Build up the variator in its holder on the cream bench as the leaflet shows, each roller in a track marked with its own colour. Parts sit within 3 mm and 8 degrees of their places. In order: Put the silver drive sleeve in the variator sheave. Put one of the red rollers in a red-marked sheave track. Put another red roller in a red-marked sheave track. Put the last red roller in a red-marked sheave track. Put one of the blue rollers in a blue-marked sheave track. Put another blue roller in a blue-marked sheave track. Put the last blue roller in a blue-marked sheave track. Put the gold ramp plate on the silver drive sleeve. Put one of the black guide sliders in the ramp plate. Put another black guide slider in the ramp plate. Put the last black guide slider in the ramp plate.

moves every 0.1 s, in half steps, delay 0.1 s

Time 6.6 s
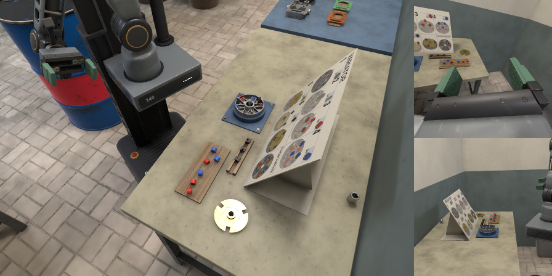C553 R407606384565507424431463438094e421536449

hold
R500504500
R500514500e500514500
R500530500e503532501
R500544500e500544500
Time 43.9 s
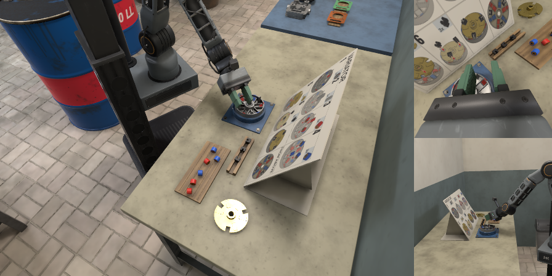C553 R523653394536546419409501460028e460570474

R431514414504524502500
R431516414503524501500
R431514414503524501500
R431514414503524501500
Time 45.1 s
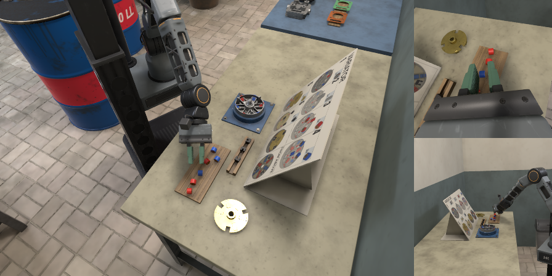C553 R484661346498553415400501503021e460580449

R493500490
R498500497500502500500
hold
hold
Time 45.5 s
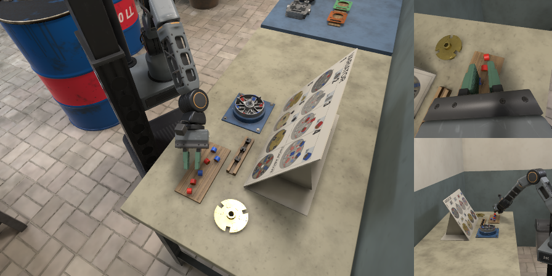C553 R482662343495553415400501506021e460582447

R498502489
R496504476500498500500
R494510461
R491512451500496500500
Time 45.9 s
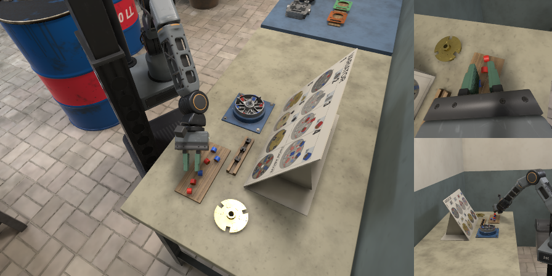C553 R482662341495553415400501506021e460583446

R492512448
R491512451500498500500
R494516466500498500500
R497518481
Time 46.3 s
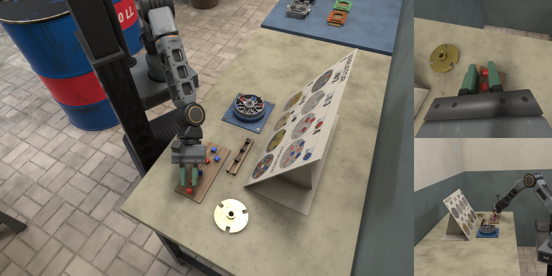C553 R480665330497553415400501504021e460589439

R498514494
R502510499
R500506500
hold
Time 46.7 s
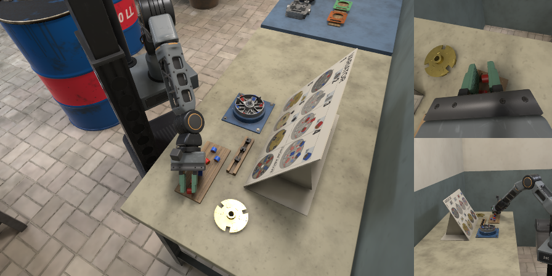C553 R480668328497553415400501504021e460591436

hold
R500500500500500500479
hold
hold
hold
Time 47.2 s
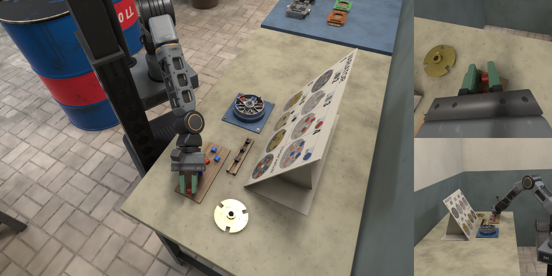C553 R480668328497553415400500504018e460591436

hold
hold
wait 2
R500492500
R500484500
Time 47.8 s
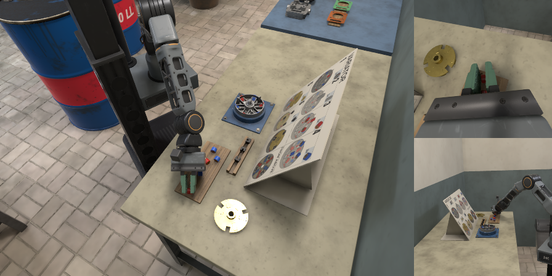C553 R480668328497553415400500504013e460591436

R500474500
R501468502
R507456510
R514448524501504502500
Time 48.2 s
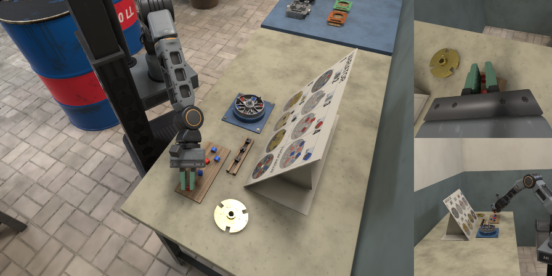C553 R480663328497553415400501504013e460589438

R529448548503508501500
R544456570507512500500
R551468581507514500500
R555478586507514500500
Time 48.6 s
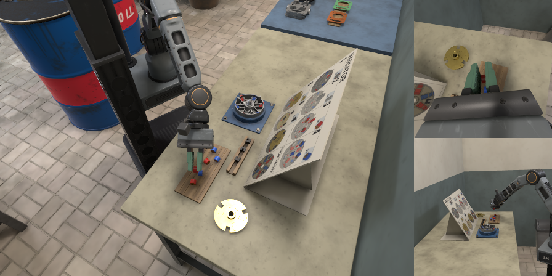C553 R488652341491556418401500511013e462581450

R557484590507514500500
R557488590509516499500
R557492590509516499500
R557494590509514499500
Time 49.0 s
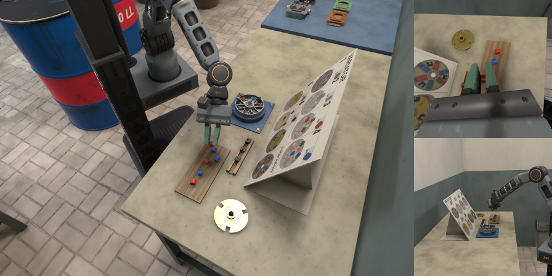C553 R500649360483560422402500522013e465576459

R558498591506514498500
R558500591506516498500
R560504590506516498500
R558506588508516497500
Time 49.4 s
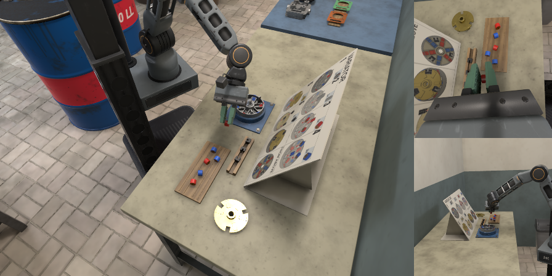C553 R512648379476564427405500532013e469575466

R557510590508516497500
R557512590508516497500
R557512587506514498500
R553510580506514498500
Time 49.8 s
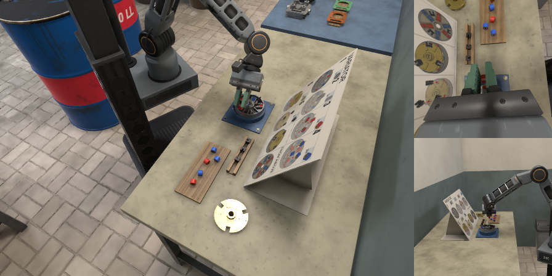C553 R522650396470568433409500541013e473575470

R545510568506512498500
R535508553503510498500
R526506536
R514504522502504499500
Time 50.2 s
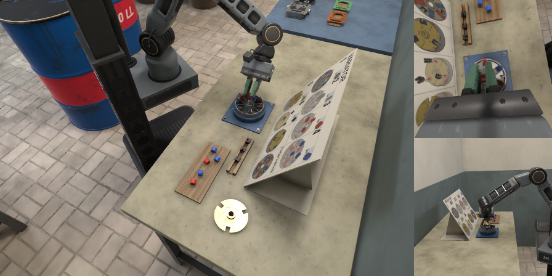C553 R531652409466570437412500548013e479577473

R507502510
hold
hold
hold
R494502492
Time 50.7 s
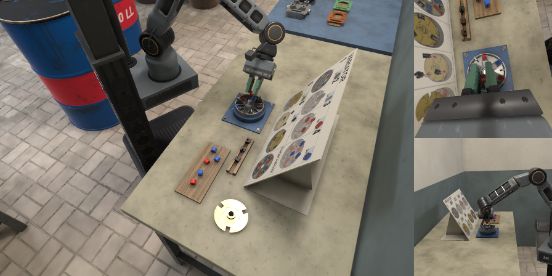C553 R532652411466571438413500549013e480578474

R491504482
R483508471
R480514466
R481522467
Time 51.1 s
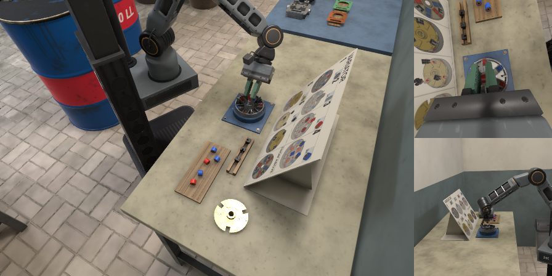C553 R529654406466571438413500549013e480578472

R485528477497500499500
R491534487
R497534495
R500528500
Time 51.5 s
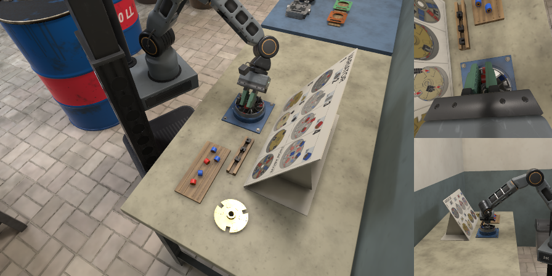C553 R527660402466570438413501549013e481579469

R501522502
R500514500
R500510500
hold
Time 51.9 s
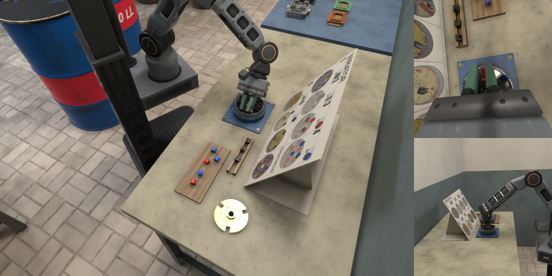C553 R527664402466570438413501549013e483581468

hold
hold
R500500500500500500510
R500500500500500500504
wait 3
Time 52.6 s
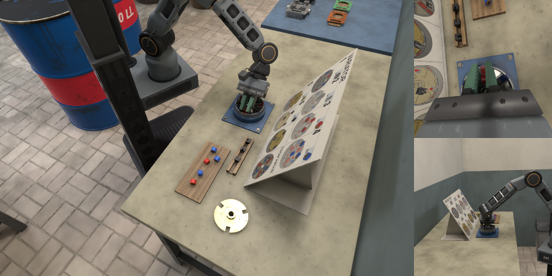C553 R527665402466570438413501549014e483581468

hold
hold
R500490500
R500480500
R500470500
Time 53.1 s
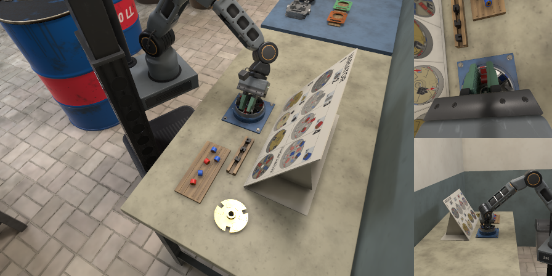C553 R527663402466570438413501549017e483581468

R498464497
R486468478498506501500
R471478457495512503504
R457492435492518506500
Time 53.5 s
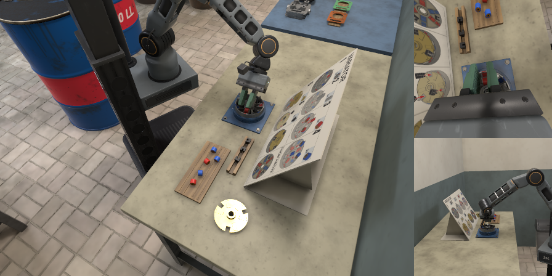C553 R525657399464570438414501551017e480579469

R448504422490520507500
R443512413491522508500
R442516412491524508500
R442516416491524508500
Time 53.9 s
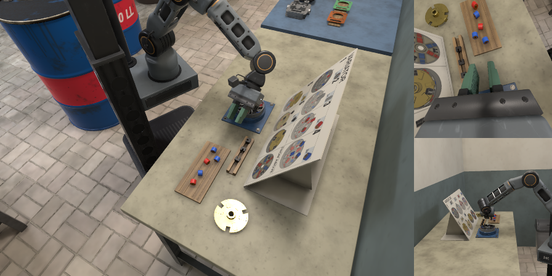C553 R513658380449563441424500565021e481585458

R447516423491520508500
R454514434491516508500
R466512448492514506500
R477506465495510503500
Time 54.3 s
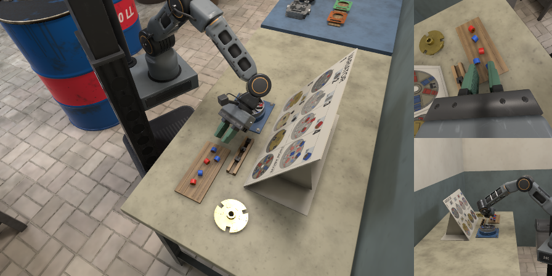C553 R503661366439557445433500575021e482592448

R486504478497506502500
R493502490
hold
hold
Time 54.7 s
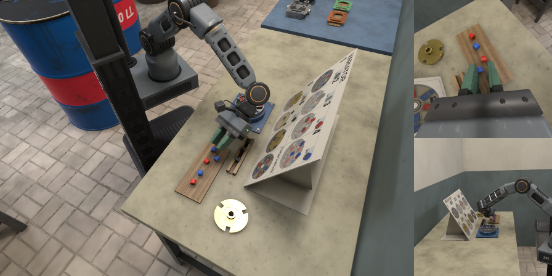C553 R501662363437555446436501576021e483594446

R494502494
R484506487
R473510477
R464512471
R463514469
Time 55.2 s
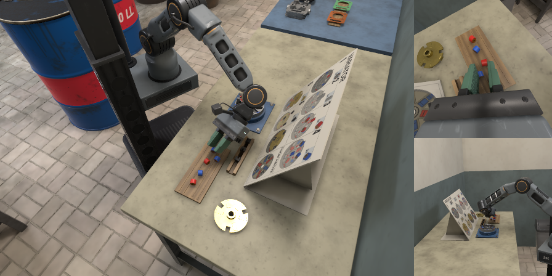C553 R498663361437555446435501576021e481594445

R465514473
R478516481
R489518491
R496514498
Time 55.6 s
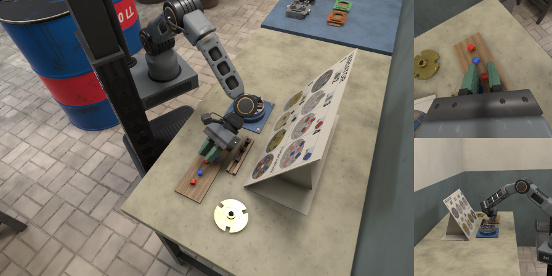C553 R491666355437555446435501576021e479595442

R497510499
hold
hold
R501500502500500500479
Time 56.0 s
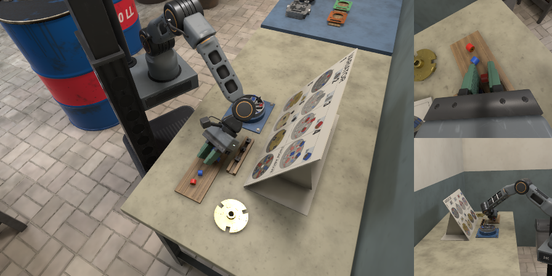C553 R490669354437555446435501576021e479596441

hold
hold
hold
hold
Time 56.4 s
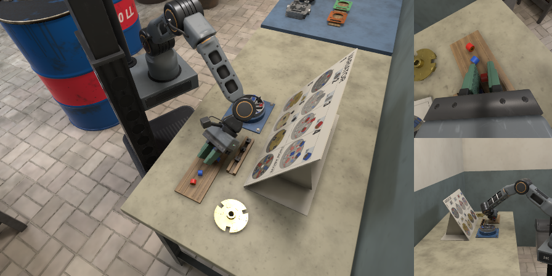C553 R490669355437555446435501576015e479596441

hold
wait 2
R500492500
R500484500
R500474500
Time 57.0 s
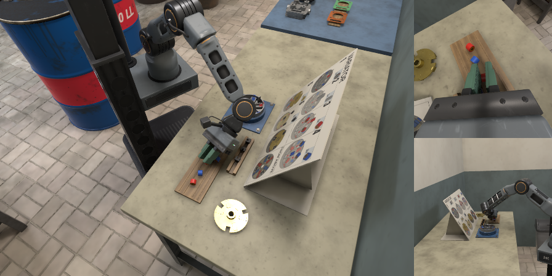C553 R490668355437555446435501576013e479596441

R501466502
R507456510502492499500
R515452523502484499500
R524458539502474499500
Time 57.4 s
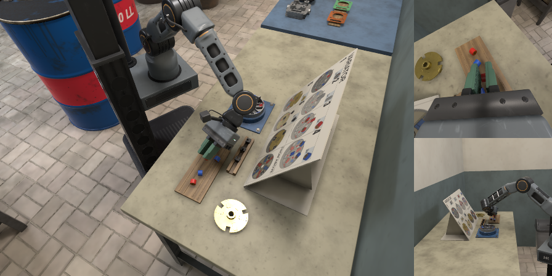C553 R491661355438556445434501575013e478593444

R532470548502466499500
R533482553502462499500
R535488556502462499500
R535494556502462499500
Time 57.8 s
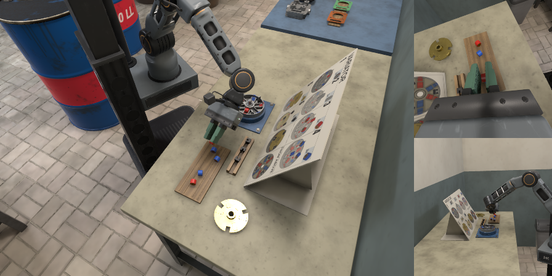C553 R497654365452557433419501558013e474582454

R535496556502462499500
R536498555502462499500
R536498555502460499500
R536498558503460501500
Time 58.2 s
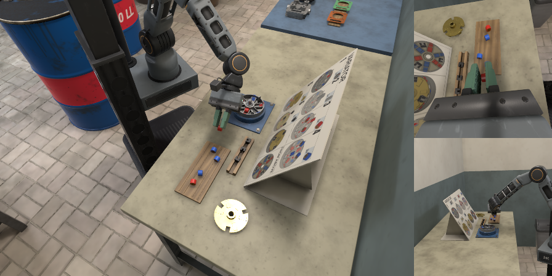C553 R505653376473557423406501533013e469575465

R536500558503462501500
R536500558504462499500
R536498558503462498500
R536498558502462499500
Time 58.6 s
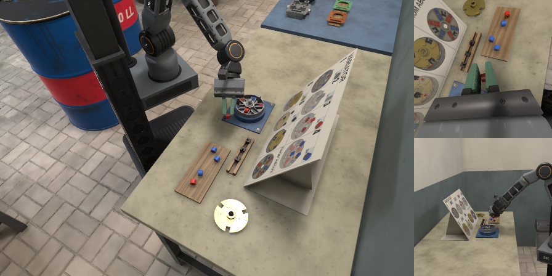C553 R512653389496559419400500505013e463571473

R537500560503462501500
R537498560503460501500
R534498559503460501500
R534500559503462501500
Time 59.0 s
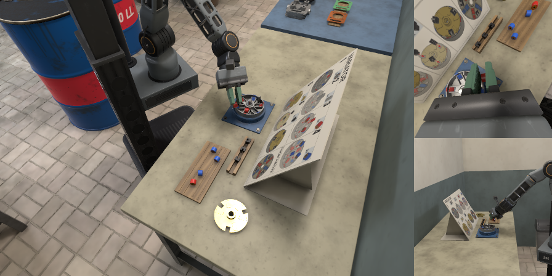C553 R521652403521560423404500474013e456568481

R535500556503464501500
R529498548502470499500
R523498538502476499500
R515500526500482500500
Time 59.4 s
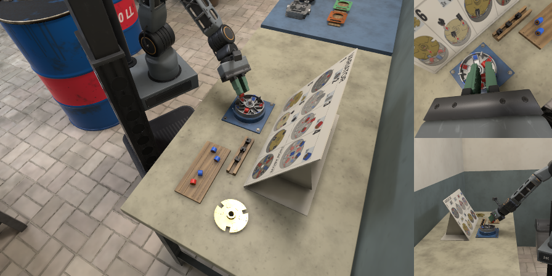C553 R527652413537561430412500453013e453567484

R510500515500488500500
R504500507
hold
hold
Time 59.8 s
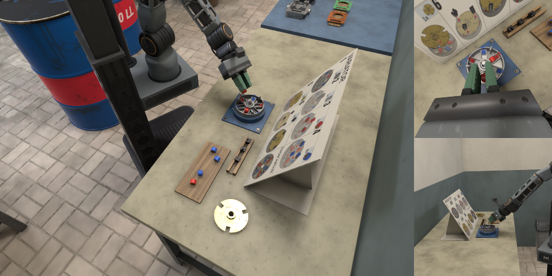C553 R529652417544561434416500445013e452567485

hold
R504508492
R510520486
R508536487
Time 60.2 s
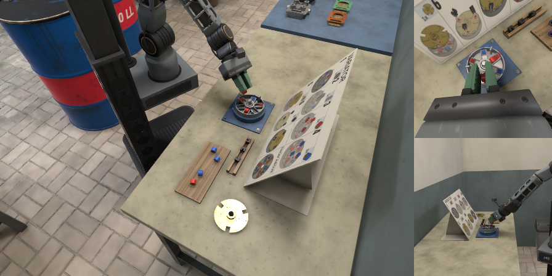C553 R530653416543561434416500445013e453567485

R504542492
R502538499
R500528500
R498520501
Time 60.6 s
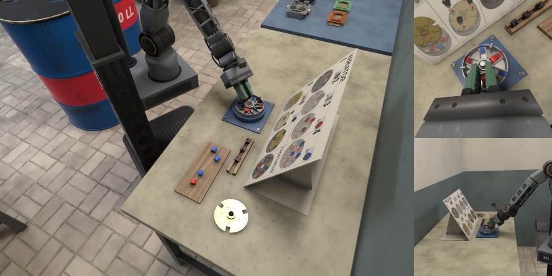C553 R531661415543561434416500445013e459569480

R500516500
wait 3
R500500500500500500510
R500500500500500500504
hold
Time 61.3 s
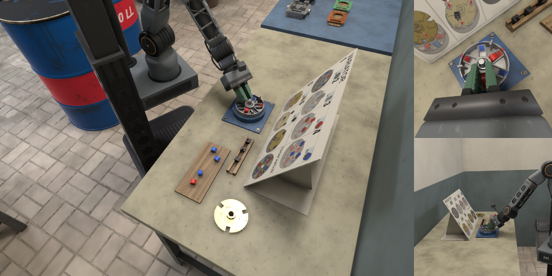C553 R531664415543561434416500445013e462569479

hold
hold
hold
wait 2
R500492500
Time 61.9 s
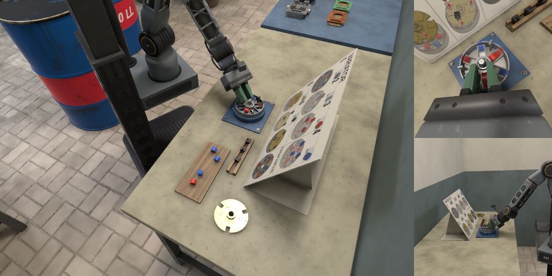C553 R531664415543561434416500445017e462569479

R500482500
R500468500
R498462497
R485466481503498501500
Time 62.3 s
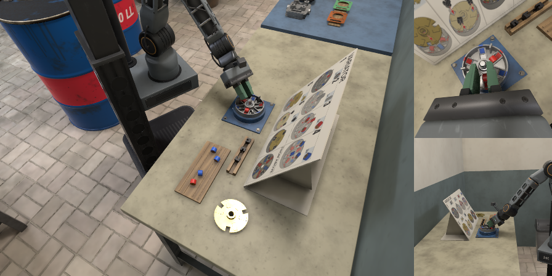C553 R531659415543561434416500445017e459568480

R466474460507496503504
R450488439511494505500
R440500427514490507500
R434508419517488508500
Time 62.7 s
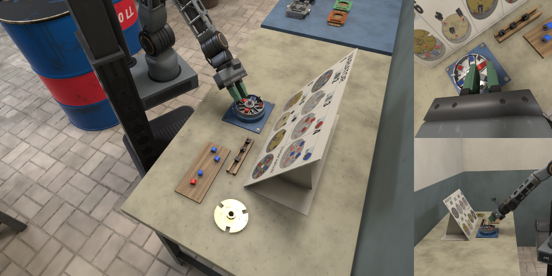C553 R523655405544566439418501442017e453567481

R432510418516486506500
R432512418514484503500
R434512419512482499500
R436510418511480498500
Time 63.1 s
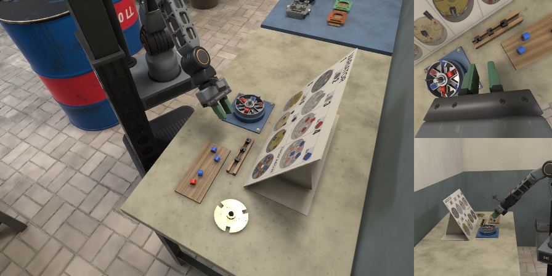C553 R508657388548574452425505434021e453569474

R436510418507478496500
R436510418504474492500
R436508418502472489500
R436508418497470488500
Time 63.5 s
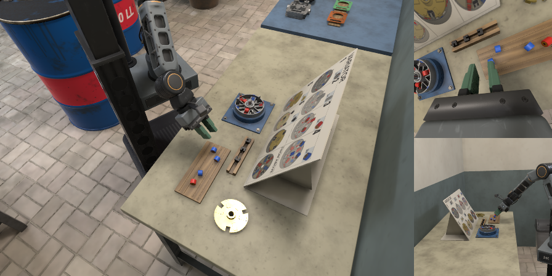C553 R493659368560573467441512421021e450575454

R437508419493468486500
R441506422490468485500
R444506427487470487500
R450504435484470487500
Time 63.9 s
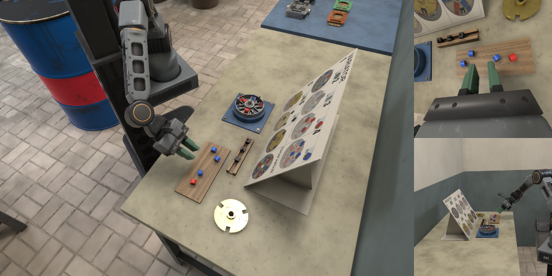C553 R481661353571566477459512409021e445584441

R456504440482472488500
R464504452485478491500
R472502465486484493500
R483500478489488495500
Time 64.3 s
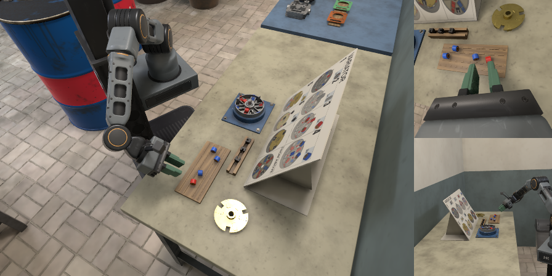C553 R473662342580558484478504403021e439597429

R490500485493492497500
R497500492
hold
R500500500
